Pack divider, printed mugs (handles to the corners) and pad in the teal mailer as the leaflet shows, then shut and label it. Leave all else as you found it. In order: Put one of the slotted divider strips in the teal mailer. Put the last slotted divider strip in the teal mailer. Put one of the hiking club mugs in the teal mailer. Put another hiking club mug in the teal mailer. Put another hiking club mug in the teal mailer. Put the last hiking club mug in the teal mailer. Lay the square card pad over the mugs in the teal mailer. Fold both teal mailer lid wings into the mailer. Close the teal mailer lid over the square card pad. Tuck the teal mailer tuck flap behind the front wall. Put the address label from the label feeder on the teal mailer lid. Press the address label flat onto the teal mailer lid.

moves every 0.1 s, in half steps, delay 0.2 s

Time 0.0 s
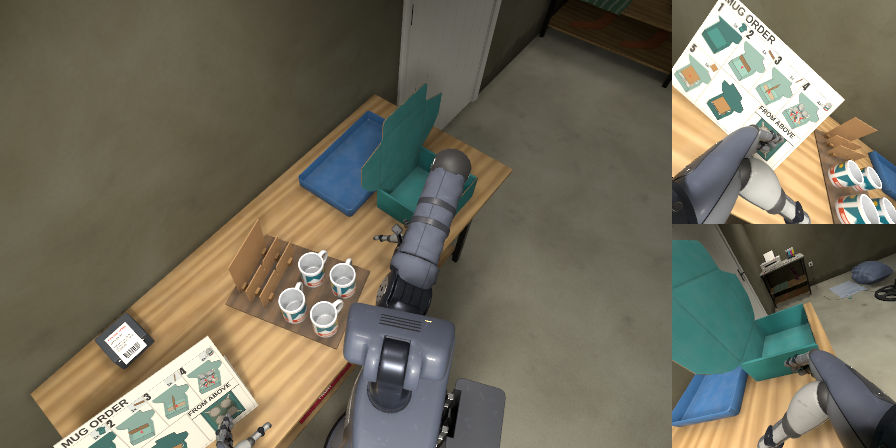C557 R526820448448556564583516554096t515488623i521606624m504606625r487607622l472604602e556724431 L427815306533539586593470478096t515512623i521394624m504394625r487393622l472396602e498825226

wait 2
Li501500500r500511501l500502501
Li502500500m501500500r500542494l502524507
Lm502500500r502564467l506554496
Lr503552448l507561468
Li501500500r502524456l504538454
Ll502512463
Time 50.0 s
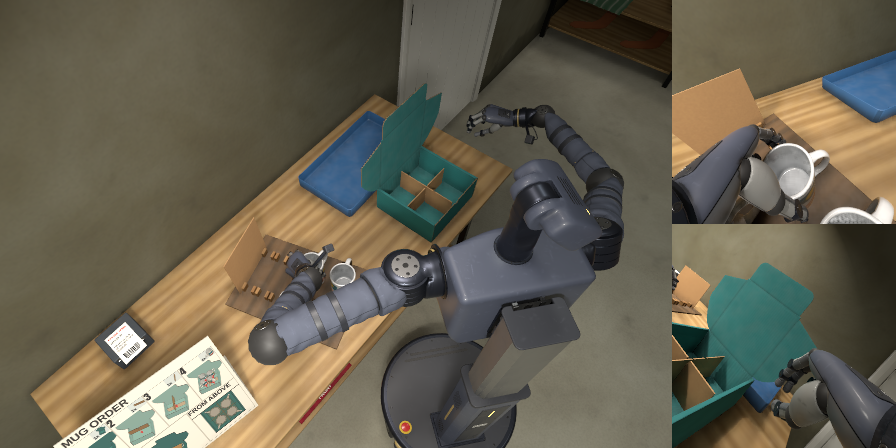C557 R601808540445582516421443522017t515531625i524563625m506563625r490540566l479539560e674778456 L460838429526591531575500434089t515505625i524401625m507401625r490460566l478461560e451747334

Lt500497500i500506500m500505500
Lt500497499i500506500m500501500
Lt500498500i500502500m500502500
Lt500488501i499506501m500506500r500499498l500499498
Lt501479501i499510501m500510500r500500497l501500497
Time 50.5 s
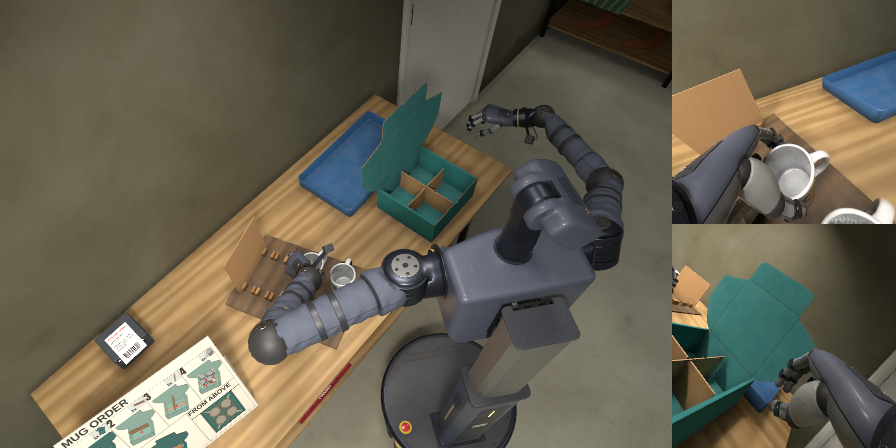C557 R601808540445582516421443522017t515531625i524563625m506563625r490540566l479539560e674778456 L460838429526591531575500434078t515501624i524409625m506407625r490460566l478461560e451747334

Lt501476500i499512500m500512499l501499497
L500496500t501476500i499514500m500513499r500500497l501499497
L500484500r500500497
L501468502i499513500l500500498
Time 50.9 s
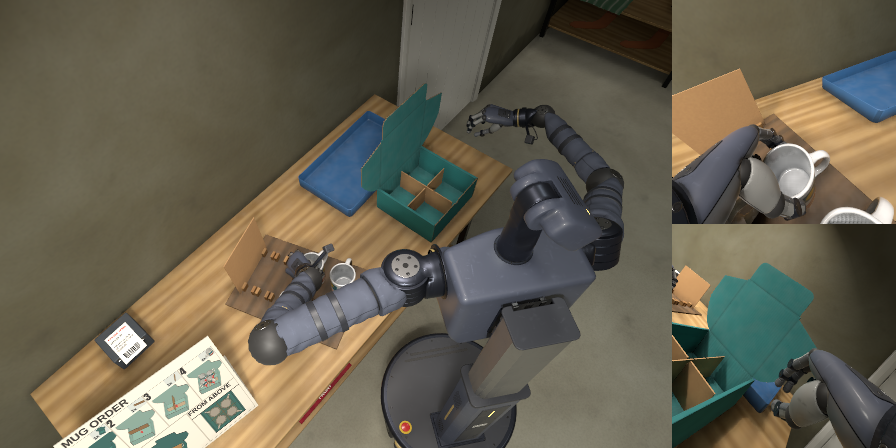C557 R601808540445582516421443522017t515531625i524563625m506563625r490540566l479539560e674778456 L460838429526591531575500434075t515499625i524409625m506408625r490460563l479461557e451747334

L501448508496504499500t502475499r500500497l500500498
L504432518489510499500
L515424539487516498500r500499497l500499498
L528422560486518496500
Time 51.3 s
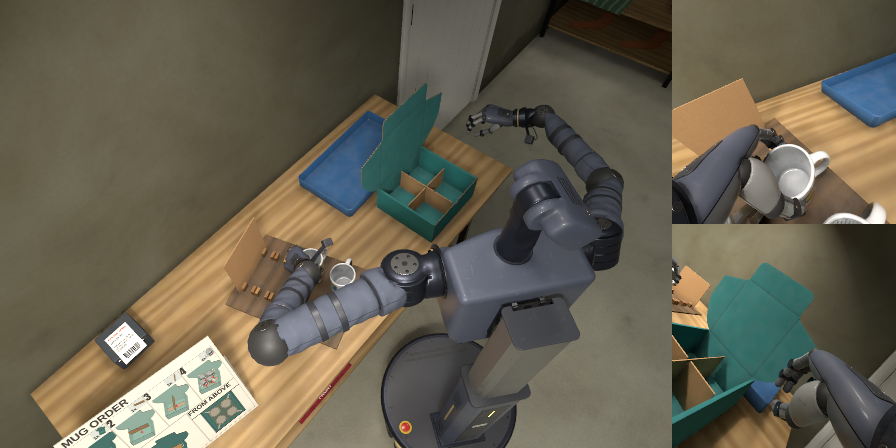C557 R601808540445582516421443522017t515531625i524563625m506563625r490540566l479539560e674778456 L460830430527592528574498433075t515499625i524410625m506409625r490460560l479460554e452744333

L541420569490520495500
L551420565492520494500r500499498l500499498
L557422559496520493500
L562426555498520494500
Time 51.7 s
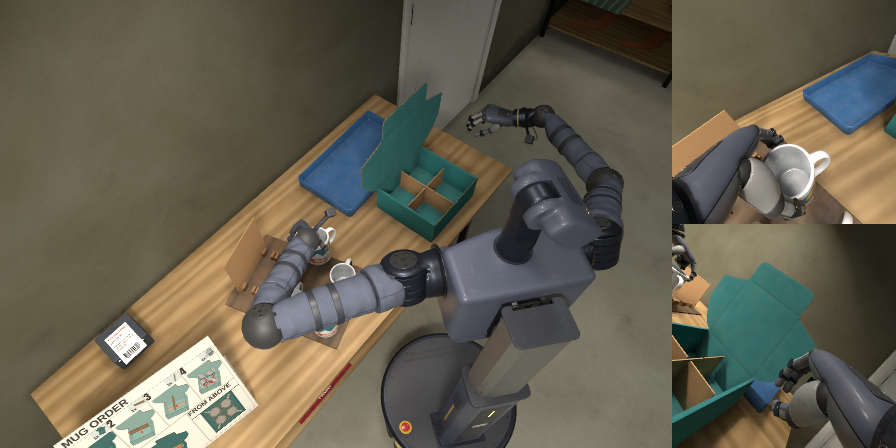C557 R601808540445582516421443522017t515531625i524563625m506563625r490540566l479539560e674778456 L467814442533593515564490424075t515499625i524410625m506409625r490459558l478459553e449739340

L567428552500520494500t503475500r500498499
L572432548502518493500
L577434544504518492500
L583438540504518492500
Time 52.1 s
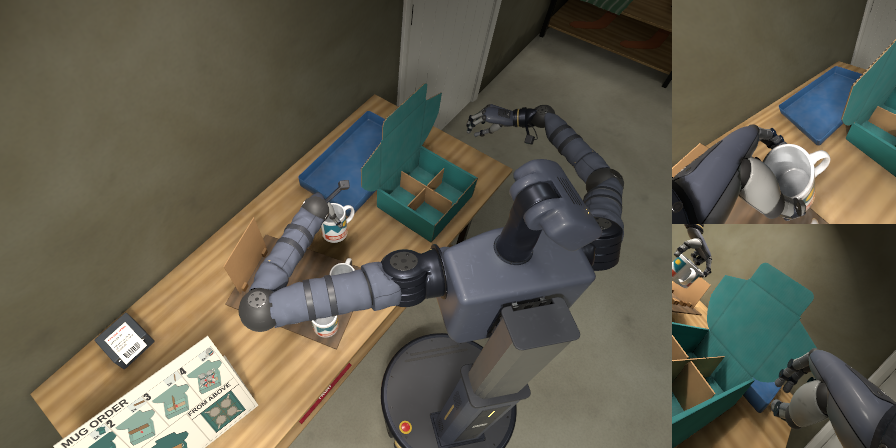C557 R601808540445582516421443522017t515531625i524563625m506563625r490540566l479539560e674778456 L482798453539592508552486416075t515499625i524410625m506409625r490457556l478458551e445743352

L586442537504518494500
L588446537506518494500
L591450535508518493500
L593454535508518493500e505504587
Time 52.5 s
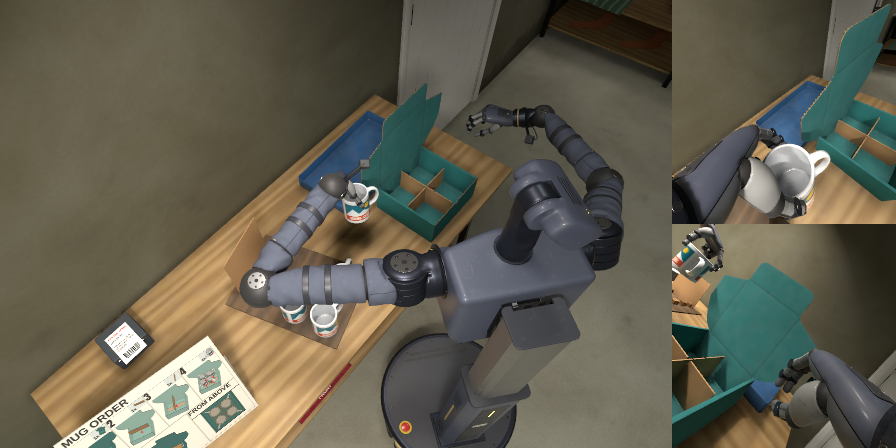C557 R601808540445582516421443522017t515531625i524563625m506563625r490540566l479539560e674778456 L500785462544590505539486409075t515499625i524410625m506409625r490457556l478458551e443747367

L597460534509518495500e511498591
L597464534509518495500
L600472535509518495500
L600480537510518497500
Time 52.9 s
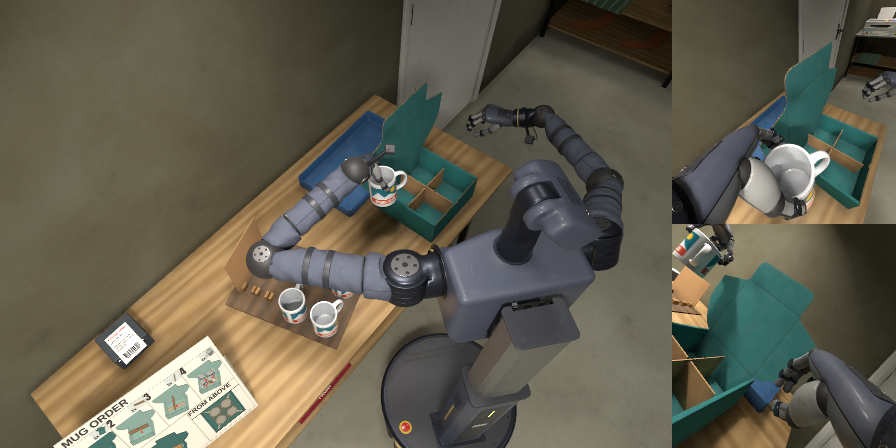C557 R601808540445582516421443522017t515531625i524563625m506563625r490540566l479539560e674779456 L520776469548588505526491404075t515499625i524410625m506409625r490457556l478458551e444749386

L601490539510516497500
L600498543510516497500
L597508546510516499500e551512586
L594518549511514501500e558512582
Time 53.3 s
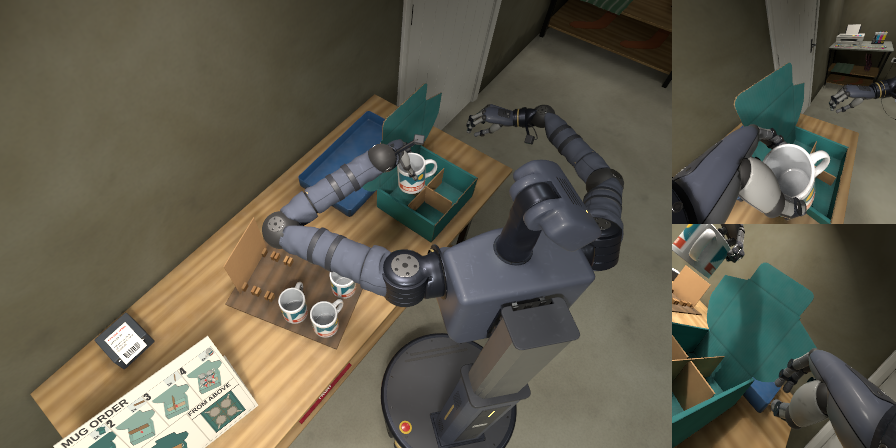C557 R601808540445582516421443522017t515531625i524563625m506563625r490540566l479539560e675779456 L542773477550586504513497401075t515499625i524410625m506409625r490457556l478458551e452750408

L587530554507512502500e560518575
L580542558505512503500e564526567
L570552561504510505500e563524559
L562562562504508505500
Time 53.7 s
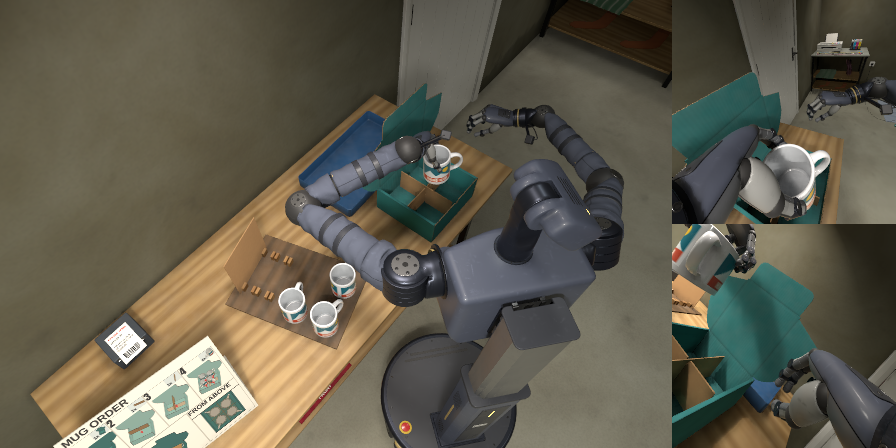C557 R601808540445582516421443522017t515531625i524563625m506563625r490540566l479539560e674778456 L560777487550587503504502400075t515499625i524410625m506409625r490457556l478458551e464753426

L549570560500504506500
L537572555499502509500
L524572543499500509500
L514564529497500509500
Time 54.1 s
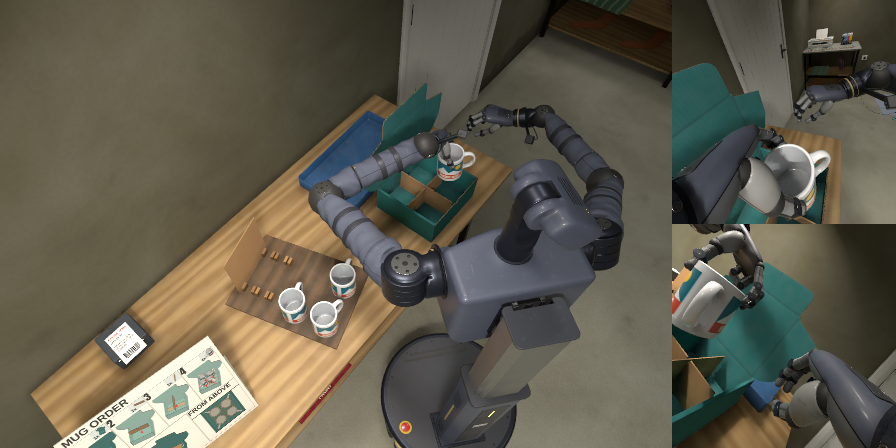C557 R601808540445582516421443522017t515531625i524563625m506563625r490540566l479539560e675779456 L575792501546589500497502400075t516499625i524410625m506409625r490457556l478458551e478759437

L502550514e520512508
L499532504
L497516499
hold
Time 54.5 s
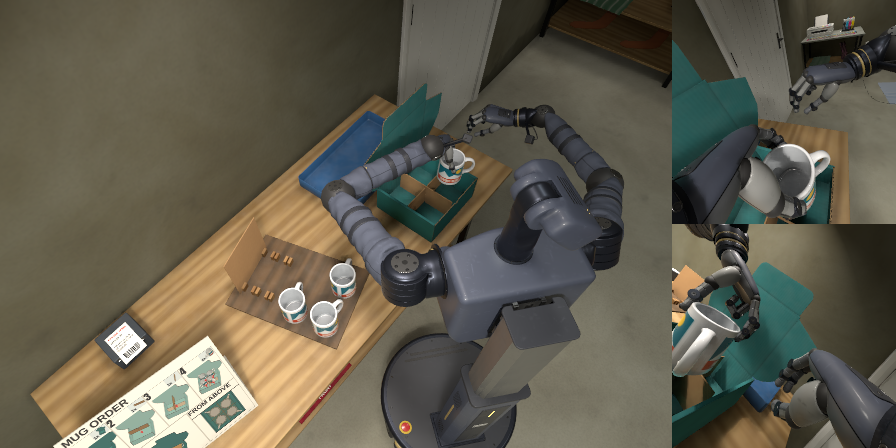C557 R601808540445582516421443522017t515531625i524563625m506563625r490540566l479539560e675778456 L577805507541591498496500400075t516499625i524410625m506409625r490457556l478458551e486764441

hold
Lt501475499
L499500498
L497508499
L497520499499500503500
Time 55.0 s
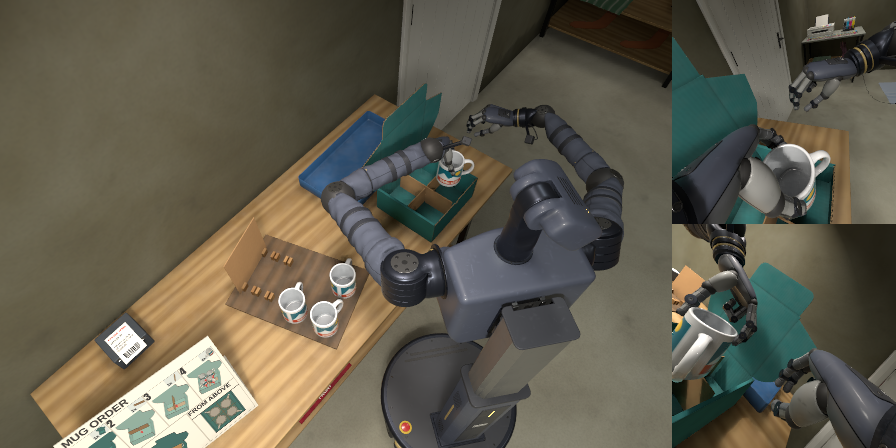C557 R601808540445582516421443522017t515531625i524563625m506563625r490540566l479539560e674778456 L577807507541591499496500400075t516499625i524410625m506409625r490457556l478458551e486765441

L497534499
L499546498499498503500
L499556498
L499558498
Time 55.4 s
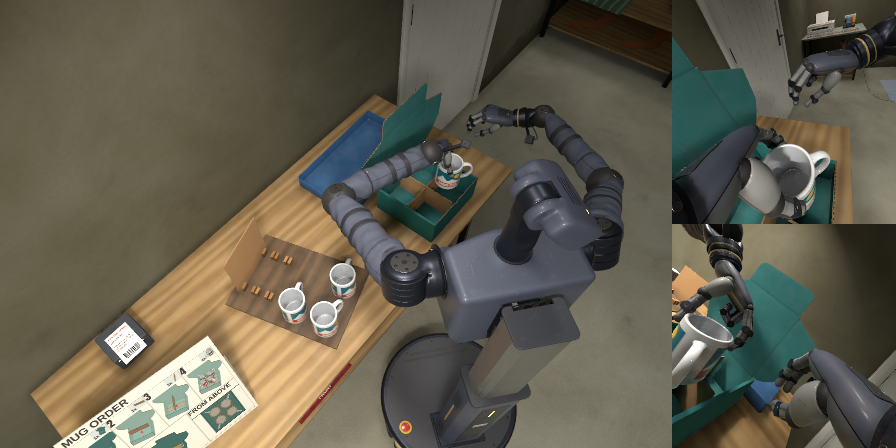C557 R601808540445582516421443522017t515531625i524563625m506563625r490540566l479539560e674778456 L577811507540592498496500400075t515499625i524410625m506409625r490457556l478458551e487767441

L497560499e506526494
L497562499e509526495
L498562501e510530492
L499560498e510530492
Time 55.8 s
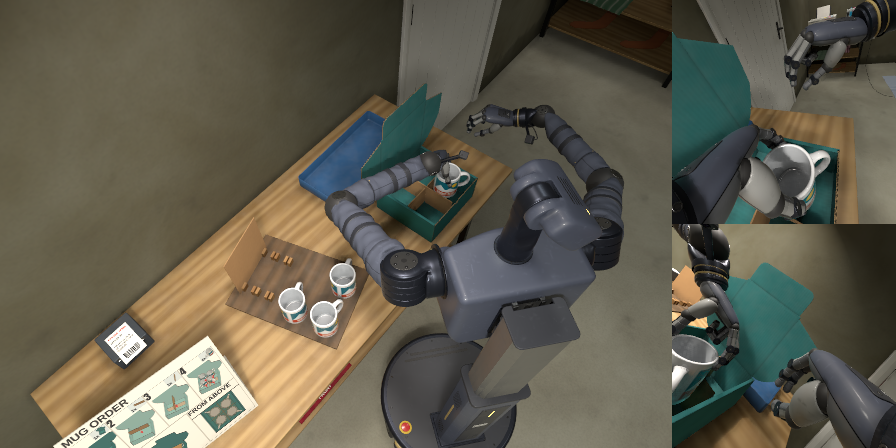C557 R601808540445582516421443522017t515531625i524563625m506563625r490540566l479539560e674778456 L577824506539592498497499400075t515499625i524410625m506409625r490457556l478458551e488774439

L501544497
L499526498
L500512500
L499508498
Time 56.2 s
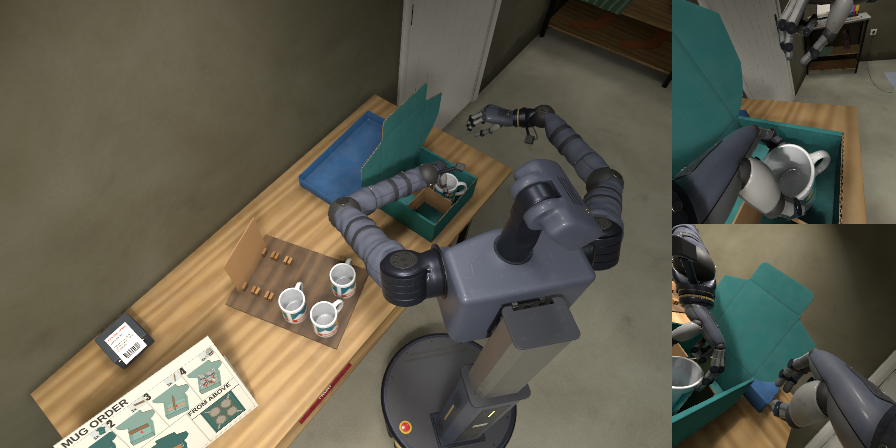C557 R601808540445582516421443522017t515531625i524563625m506563625r490540566l479539560e674779456 L577837506539592498497499400075t515499625i524410625m506409625r490457556l478458551e490779438

L500502500
hold
hold
Lt501481500i499509500m500509499
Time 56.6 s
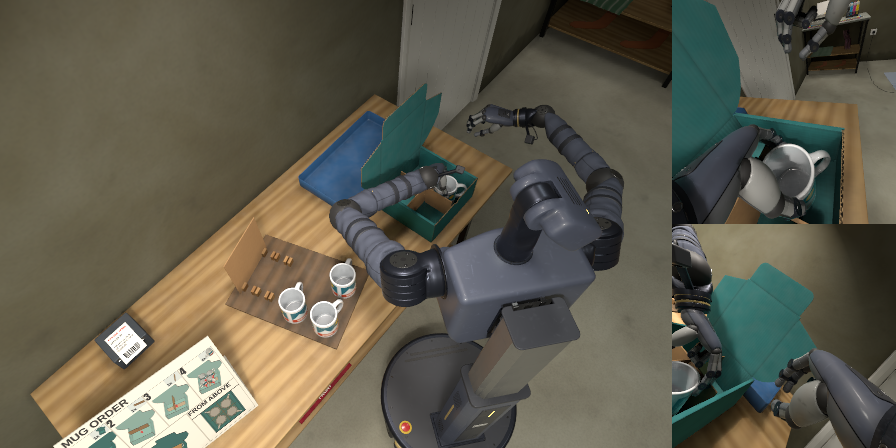C557 R601808540445582516421443522017t515531625i524563625m506563625r490540566l479539560e674778456 L577839506539592498497499400075t515499625i524410625m506409625r490457556l478458551e491781437

L500496500t500494501i500503500m500503500
L499484498t500501500i500499500m500499500
L499468498500502500500t500502500i500498500m500498500
L497446499501504502500t501502500i500496500m500496500
L496436495499510503500t501503500i500496500m500496500
L485436486497522505500t500504500i500493500m500494500r500502504l500502504
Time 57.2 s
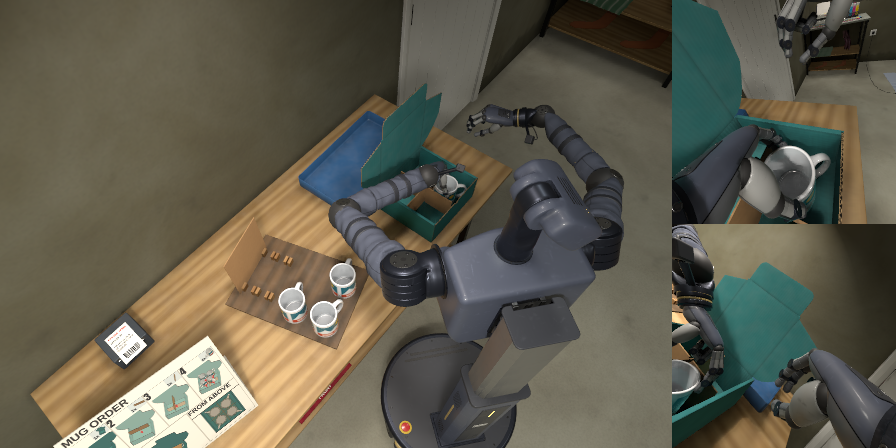C557 R601808540445582516421443522017t515531625i524563625m506563625r490540566l479539560e674778456 L577836507539592498497500400079t514502625i524408625m506408625r490457556l478458551e490779438

L472446471498532507500m500495500l500501503e457442497
L457460459501536508500r500502507l501502506
L448474450502536508500r500500504
L442486443502538508500r500500504l500500503
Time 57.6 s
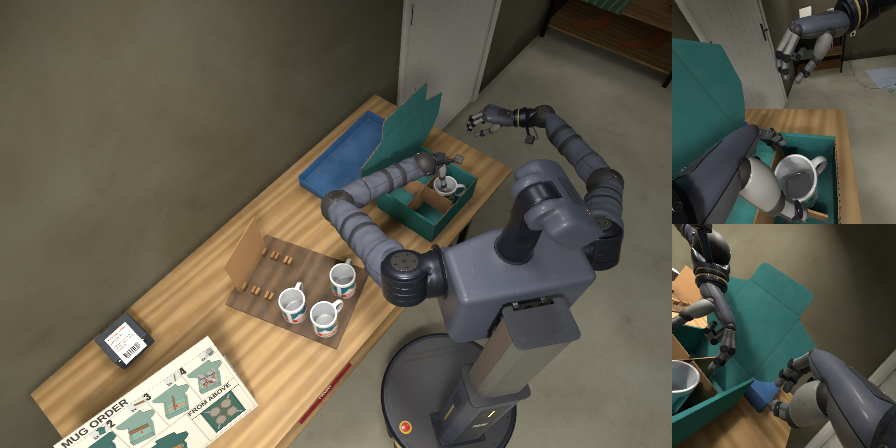C557 R601808540445582516421443522017t515531625i524563625m506563625r490540566l479539560e674779456 L574823503535593492482499402090t515506625i524401625m506402625r490458559l478460553e484770438

L438494440502538508500l500500502
L435498437504536507500r499500502l500500502
L433502436506536506500
L430504434507538508500r500501501
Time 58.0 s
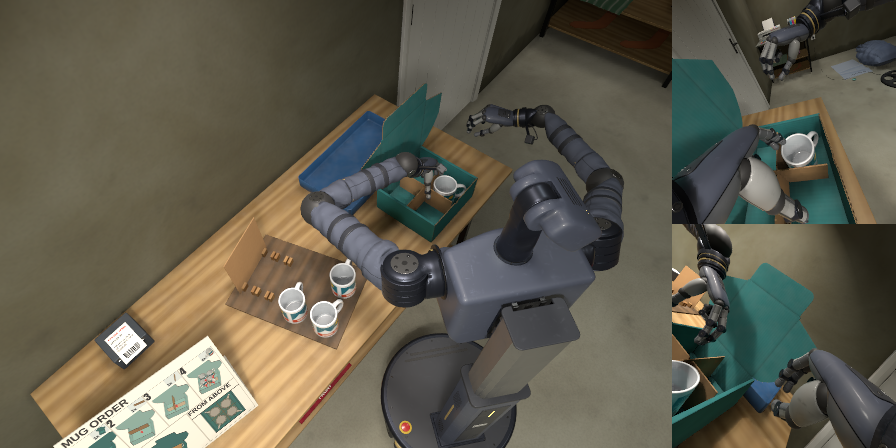C557 R601808540445582516421443522017t515531625i524563625m506563625r490540566l479539560e674779456 L561819492527595487457500410091t515506625i524400625m506400625r490459564l478460558e471763431

L430506432507538508500r500501501e448484437
L430506432507536508500e451482434
L430506432507536508500r500500501
L431506430507536508500
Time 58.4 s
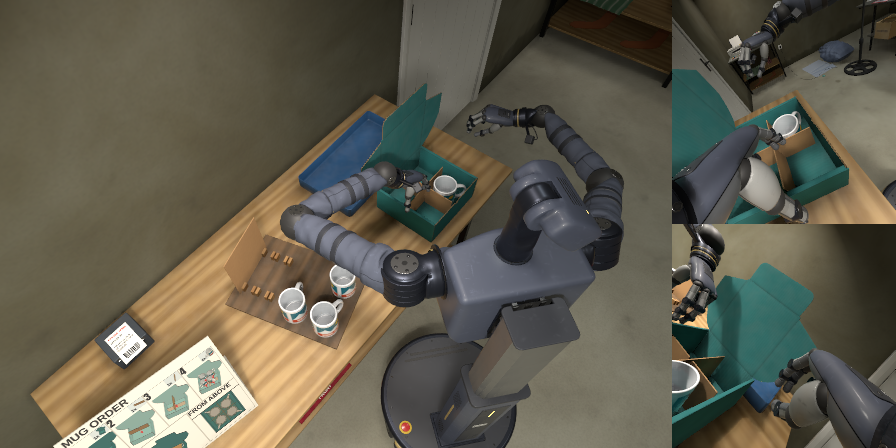C557 R601808540445582516421443522017t515531625i524563625m506563625r490540566l479539560e674779456 L546820478517598486434501425091t515506625i524400625m506400625r490460565l478461559e459760418

L430504428506536506500
L428504427507536508500
L427504425509536508500
L429502424509538508500
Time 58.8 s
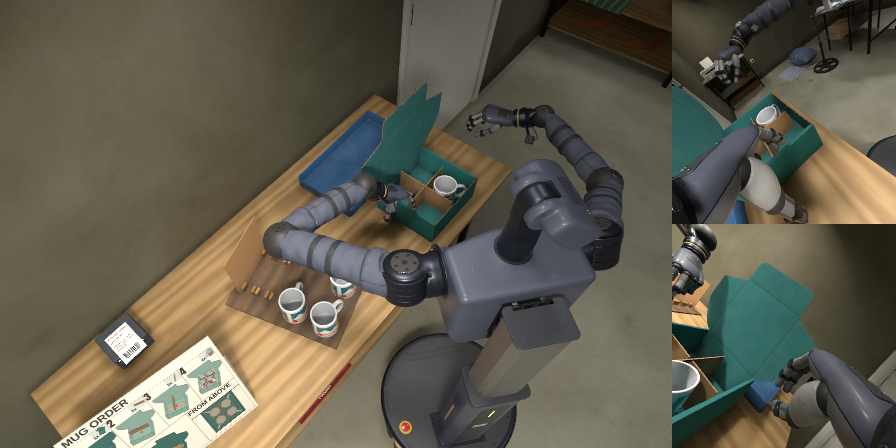C557 R601808540445582516421443522017t515531625i524563625m506563625r490540566l479539560e674778456 L531821463509599489417501445091t515506625i524400625m506400625r490460566l478461559e450758402

L430502422507538508500
L430500420506536506500
L429498418506536506500
L428498416506538506500
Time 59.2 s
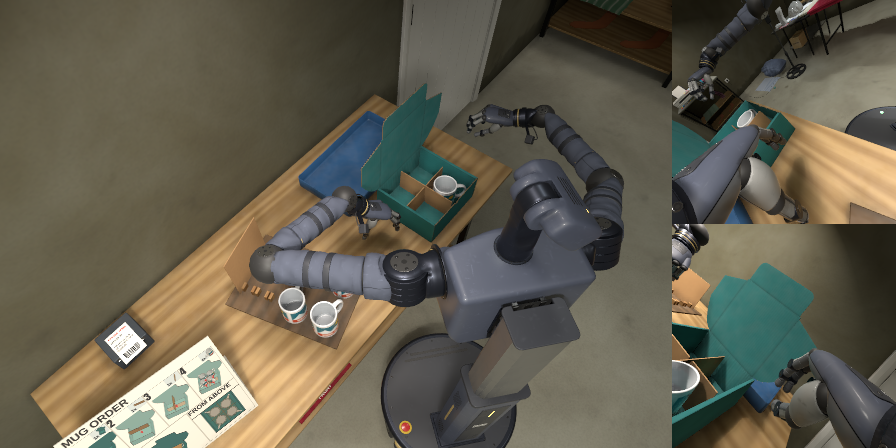C557 R601808540445582516421443522017t515531625i524563625m506563625r490540566l479539560e674778456 L517821449502600494406500466091t515506625i524400625m506400625r490460566l478461559e444755384

L430498415506538506500
L432496413506536504500
L433496410506536504500
L432496408506538504500e517474410
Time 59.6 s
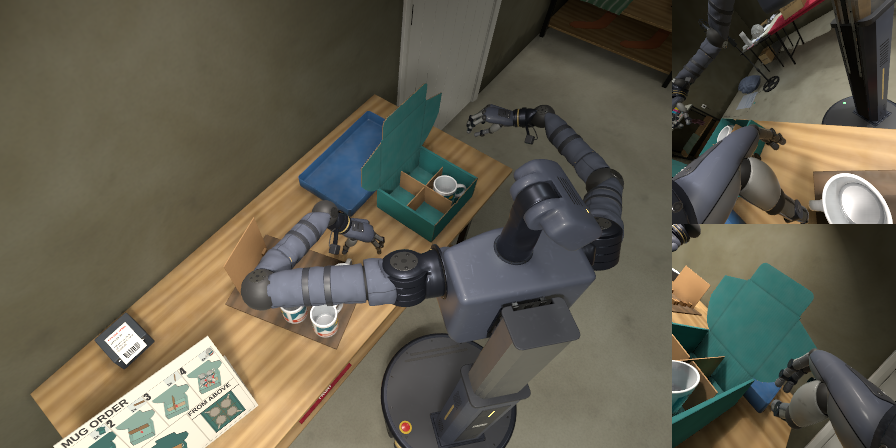C557 R601808540445582516421443522017t515531625i524563625m506563625r490540566l479539560e674778456 L500820430496600502400496496091t515506625i524400625m506400625r490460566l478461559e443749364

L434496408505538503500e525478414
L437496409504538499500e527478422
L441498408504538499500e531476427
L444502411503536497500
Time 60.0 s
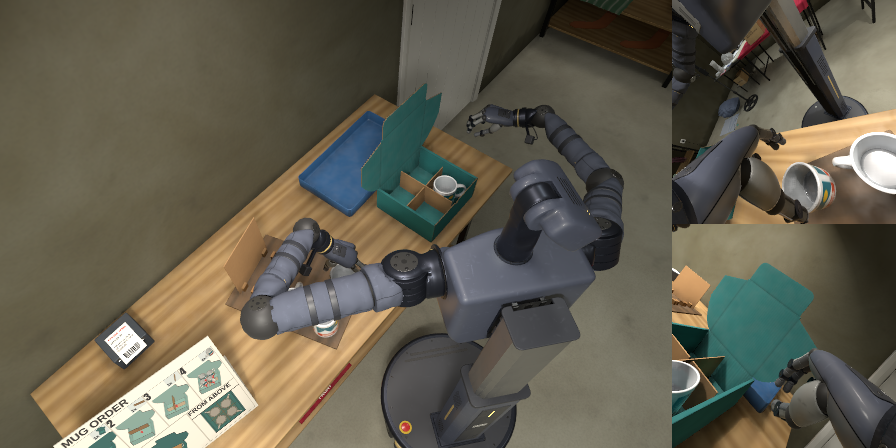C557 R601808540445582516421443522017t515531625i524563625m506563625r490540566l479539560e674779456 L486819411496600509403494523091t515506625i524400625m506400625r490460566l478461559e447743345

L450508417502536493500
L460520435503534491500
L471532455503530489500
L484536476500518494500
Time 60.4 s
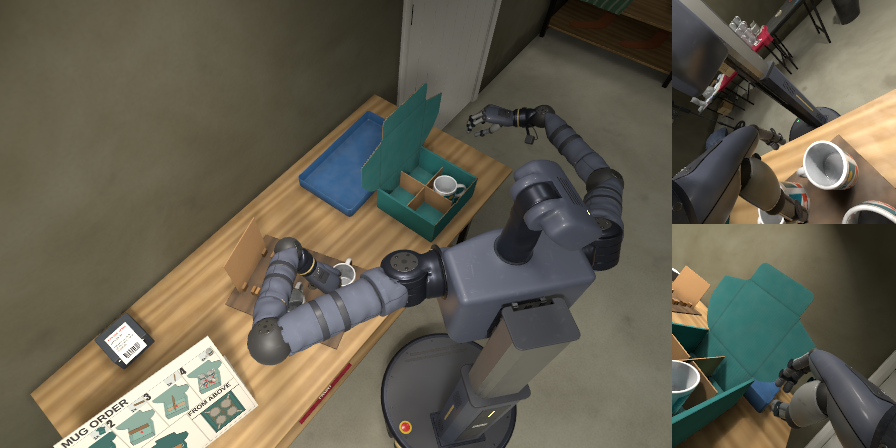C557 R601808540445582516421443522017t515531625i524563625m506563625r490540566l479539560e674778456 L475819393503599513412496548091t515506625i524400625m506400625r490460566l478461559e453738331

L494530494
L498518501498502501500
hold
hold
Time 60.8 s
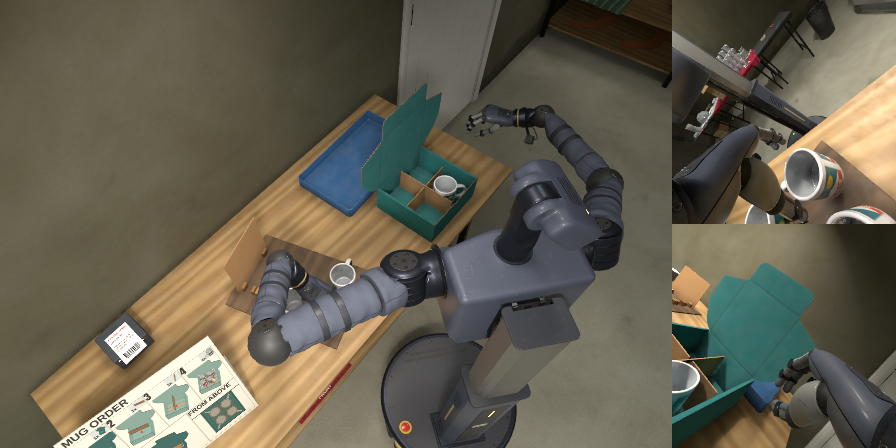C557 R601808540445582516421443522017t515531625i524563625m506563625r490540566l479539560e674778456 L471826387510598514420500560091t515506625i524400625m506400625r490460566l478461559e453738331

hold
L504522499
L505546496500498500500
L503552497
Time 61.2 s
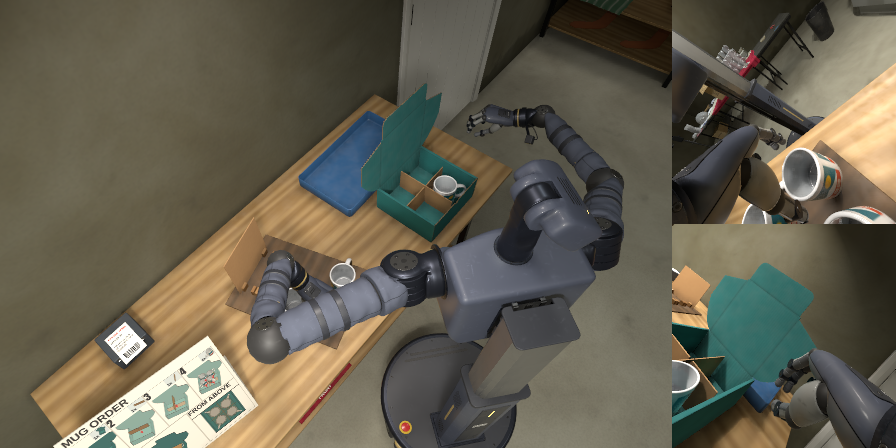C557 R601808540445582516421443522017t515531625i524563625m506563625r490540566l479539560e674778456 L471827387510599514420500560091t515506625i524400625m506400625r490460566l478461559e453738332

L502544499
L500526500
hold
hold
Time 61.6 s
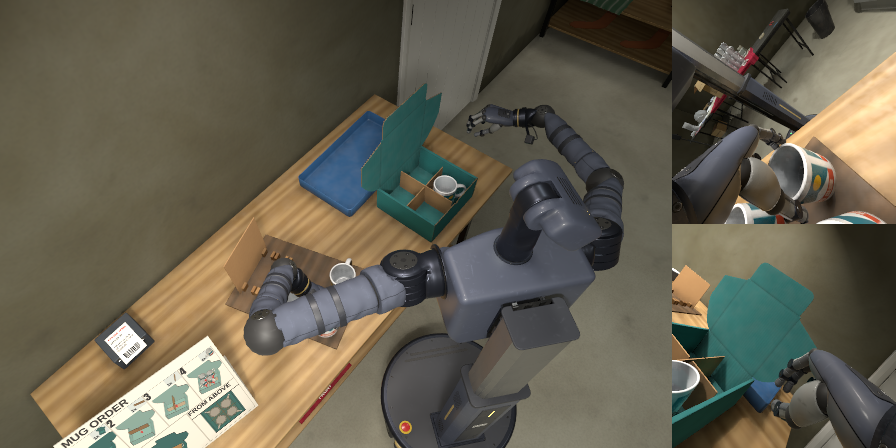C557 R601808540445582516421443522017t515531625i524563625m506563625r490540566l479539560e674778456 L472837386510599513420500560091t515506625i524400625m506400625r490460566l478461559e450740337

hold
hold
Lt500496500i500505500m500504500
Lm500505500
Lt500496500i500505500
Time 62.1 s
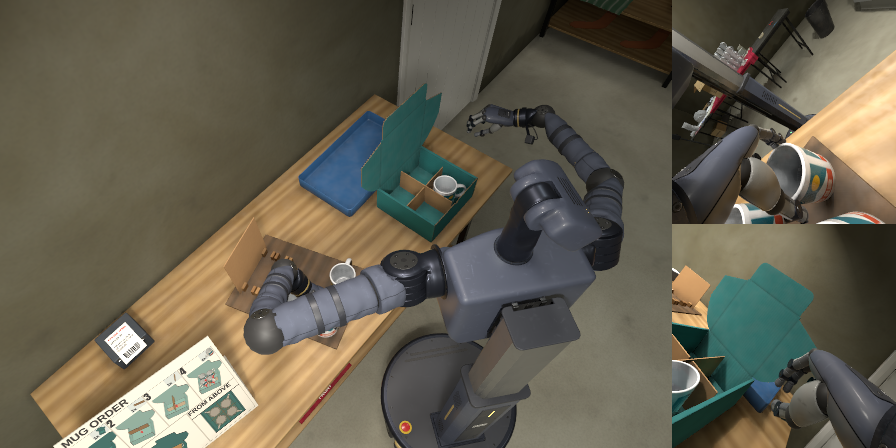C557 R601808540445582516421443522017t515531625i524563625m506563625r490540566l479539560e674778456 L472837386510599514420500560091t515506625i524400625m506400625r490460566l478461559e450740338

Lt500496500i500505500m500505500
Lt500496500i500505500m500505500
Lt500496500i500505500m500505500
Lt500501500i500499500m500501500
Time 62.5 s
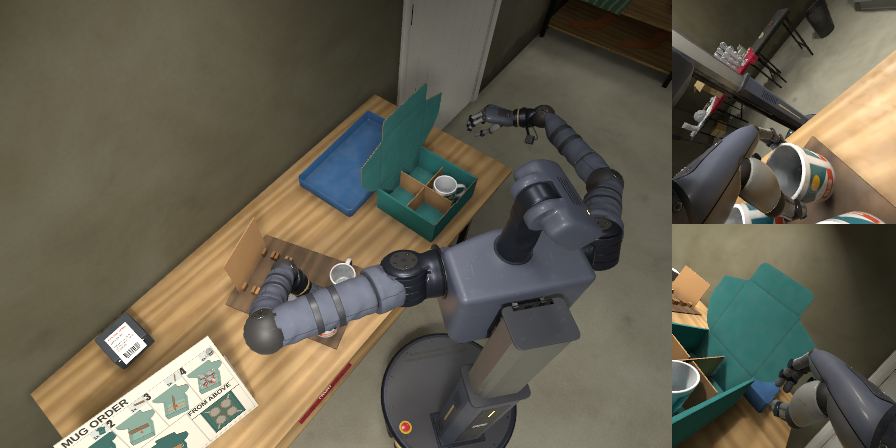C557 R601808540445582516421443522017t515531625i524563625m506563625r490540566l479539560e674778456 L472837386510599514420500560080t515501625i524407625m506406625r490460566l478461559e450740338

Lt500492501i500504501m500503500r500500499
Lt501482501i499509501m500508500r500500497l501500497
Lt501474500i499513500m500511499
L500498500m500511499r500500497
L500484500i499512500r500500497l501500498
L500466500l501500498
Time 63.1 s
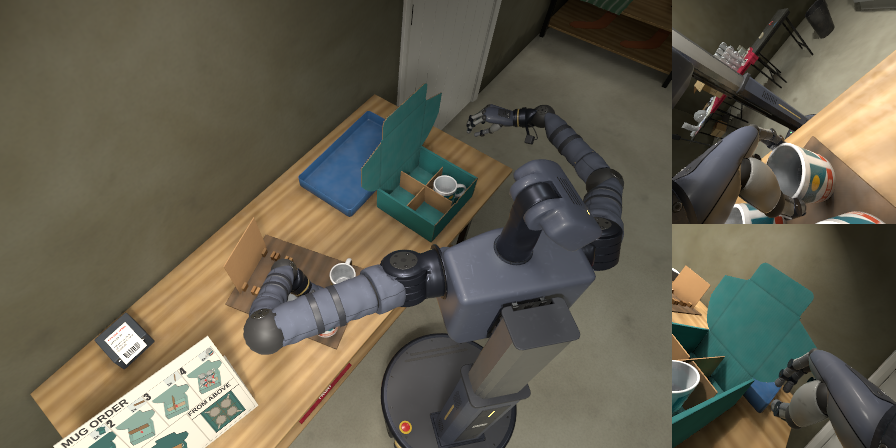C557 R601808540445582516421443522017t515531625i524563625m506563625r490540566l479539560e674778456 L472837386510599514420500560075t515499625i524409626m506409626r490460564l479461557e450740338

L503444501498498501500r500500497l500500498e515494470
L505424503494496500500r500500497l500500498e516496472
L510408511486490502500e511496482
L516404522478482505500r500499497l500499498e501496497
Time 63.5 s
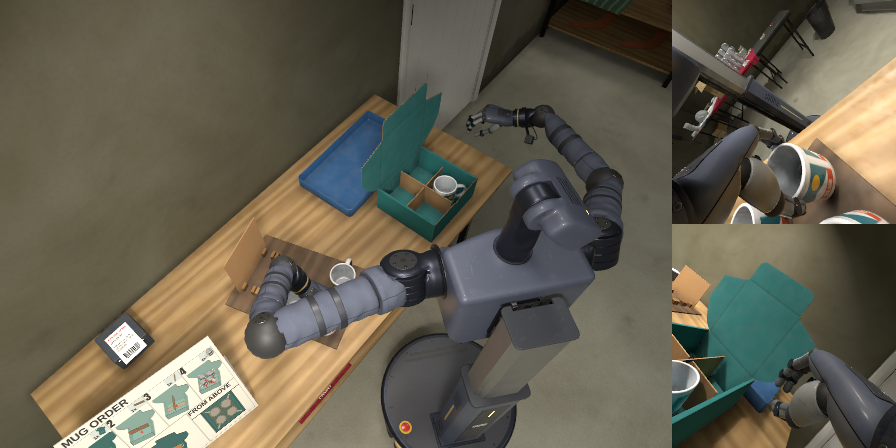C557 R601808540445582516421443522017t515531625i524563625m506563625r490540566l479539560e674778456 L472833386510599513420500560075t515499625i524409625m506409626r490460561l479461555e452739334

L526418536477474506500e492508520
L534438548477470506500
L541458556481468506500r500499499l500499499
L544470564485466507500
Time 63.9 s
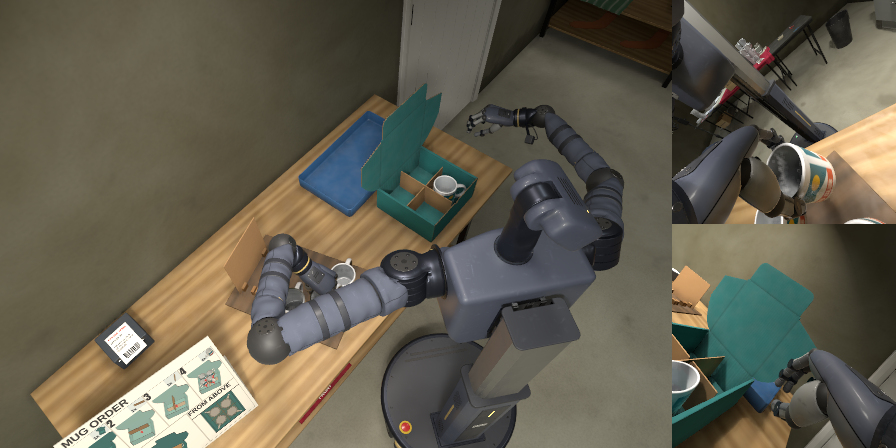C557 R601808540445582516421443522017t515531625i524563625m506563625r490540566l479539560e674778456 L475812390506600501413505548075t515499625i524409625m506409626r490459557l479460552e452738333

L545480567488464508500
L546484569490464509500r499499499l500499499
L548484569495462510500
L546484569497462509500
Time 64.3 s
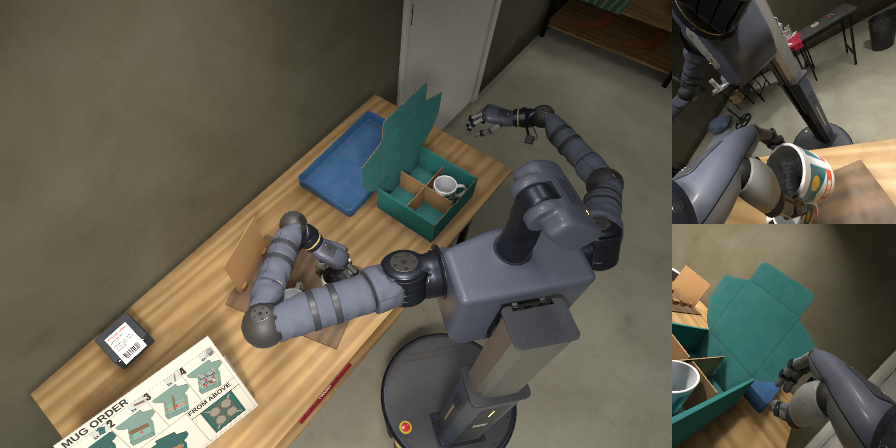C557 R601808540445582516421443522017t515531625i524563625m506563625r490540566l479539560e675779456 L484805403502599489403504525075t515499625i524409625m506409626r490458557l478459551e448742343

L545484567499462509500
L545482567501462508500
L543482566501462510500
L542482564501462510500
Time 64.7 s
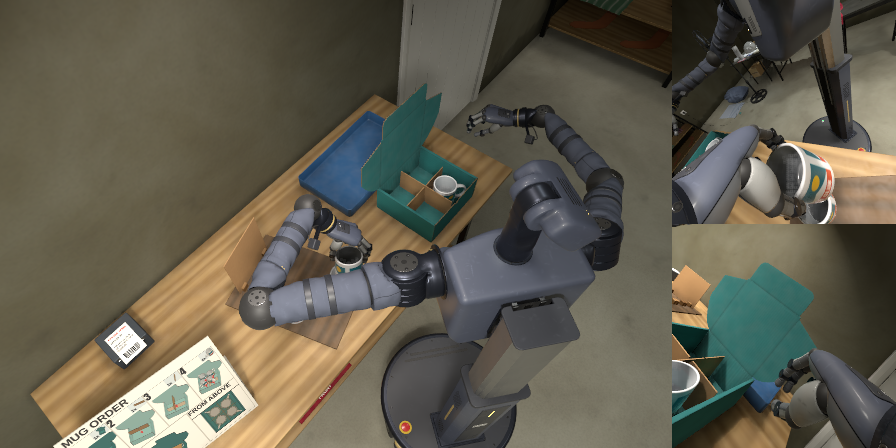C557 R601808540445582516421443522017t515531625i524563625m506563625r490540566l479539560e675779456 L494802418498599485400498497075t515499625i524409625m506409626r490458556l478458551e444745354

L541480562502462508500
L540480558502462508500
L539480557502462508500
L539480555504462507500e502502556
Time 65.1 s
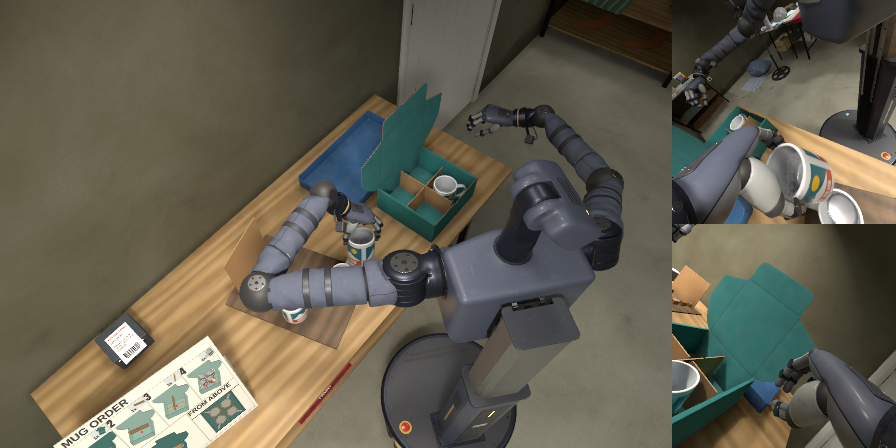C557 R601808540445582516421443522017t515531625i524563625m506563625r490540566l479539560e675779456 L503799432495599485405491470075t515499625i524409625m506409626r490458556l478458551e443748366

L538480553504460507500e503498556
L538482551502460508500e505498559
L537482549502462508500
L536482547502462508500
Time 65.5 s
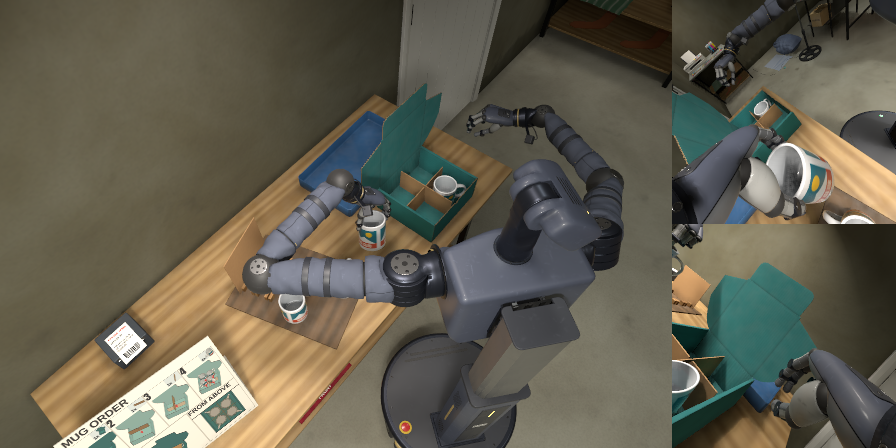C557 R601808540445582516421443522017t515531625i524563625m506563625r490540566l479539560e674778456 L511795444494599485418486444075t515499625i524409625m506409626r490458556l478458551e443749378

L536482545502462506500
L535484543502462506500
L535486541502462508500
L534486539502462506500
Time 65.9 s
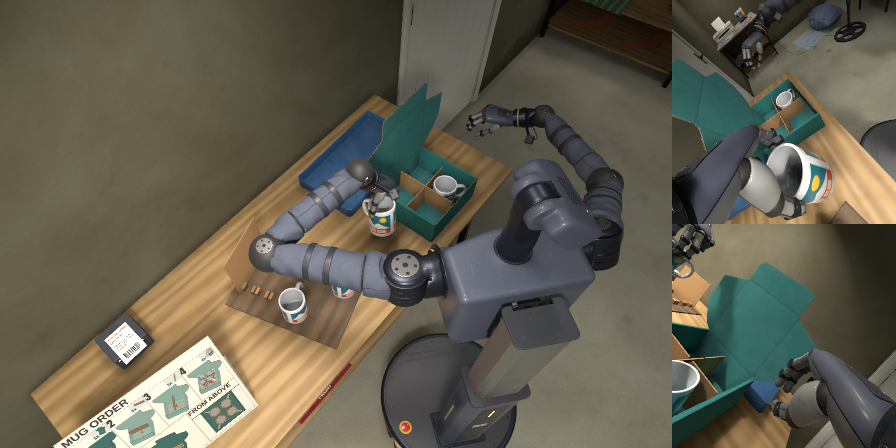C557 R601808540445582516421443522017t515531625i524563625m506563625r490540566l479539560e674778456 L519791454493599484438483423075t515499625i524409625m506409626r490458556l478458551e446749392

L533486538502462506500
L533486536502462506500
L532488534502462506500
L532490534502460506500e543482566
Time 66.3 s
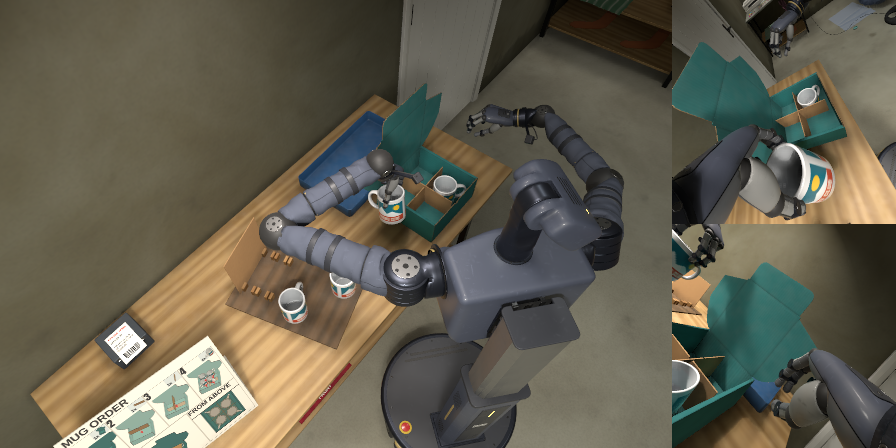C557 R601808540445582516421443522017t515531625i524563625m506563625r490540566l479539560e674778456 L526789463493598484463482409075t515499625i524409625m506409626r490458556l478458551e451748407

L531492532502460506500e543478562
L530492528502462506500
L530494526500462506500
L530496526500462506500
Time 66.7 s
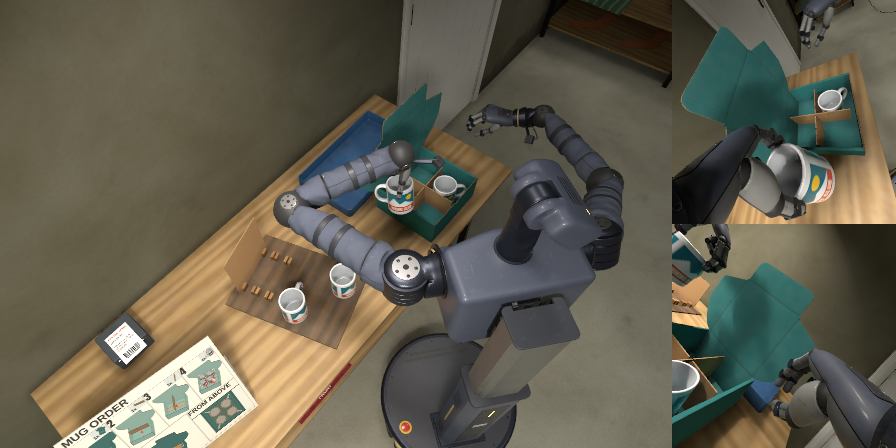C557 R601808540445582516421443522017t515531625i524563625m506563625r490540566l479539560e674778456 L533787470494598483491482402075t515499625i524409625m506409626r490458556l478458551e460744421

L530498526502462506500
L529498524502462506500
L528498522500462506500e552484542
L526502521499462504500e549466534
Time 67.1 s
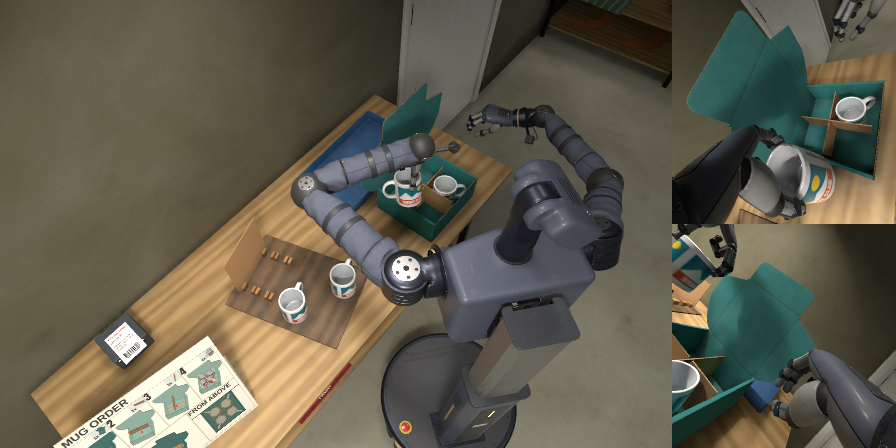C557 R601808540445582516421443522017t515531625i524563625m506563625r490540566l479539560e675779456 L538787475495598481516482403075t515499625i524409625m506409626r490458556l478458551e471742432

L525502519499462504500e552452529
L525504517500462506500e555448526
L526504517502462506500e558448523
L524506515502462506500e561450520
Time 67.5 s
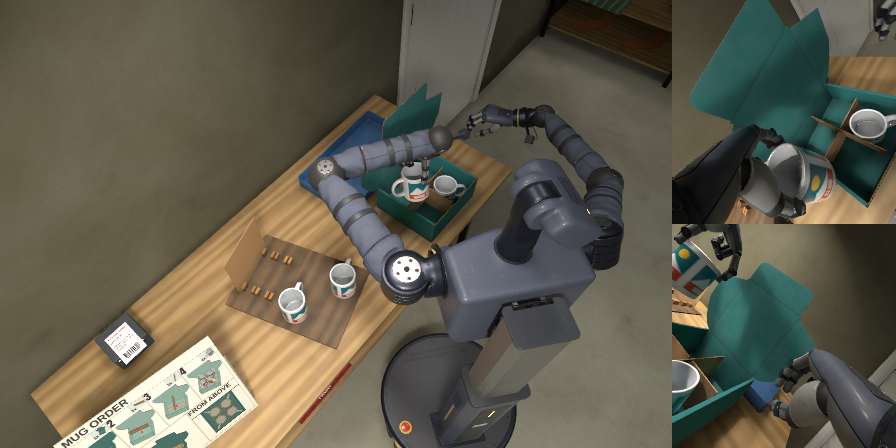C557 R601808540445582516421443522017t515531625i524563625m506563625r490540566l479539560e674778456 L544787480497598480544484412075t515499625i524409625m506409626r490458556l478458551e482736440

L523508513500462506500e562454518
L521508514499462504500e561474518
L521510514501462504500e554494518
L520512510502464506500e550506517
